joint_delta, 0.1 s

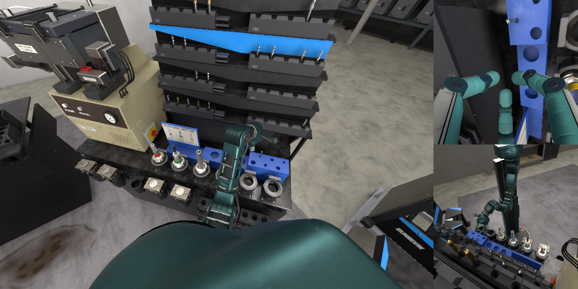R joints 50 24 115 -25 -81 -146, 375 -428 277, 25 -35 -90, 1 93 -36, 21, tips 0 -19 153, 16 9 152, -16 9 152. Torso joints 845. Base. Head -35 52. Camera 92 -43 835, 50 -35 -79, -57 -82 0

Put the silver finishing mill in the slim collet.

R555566372524486468501t500500500i500500500m500500500 B500500500 E501500
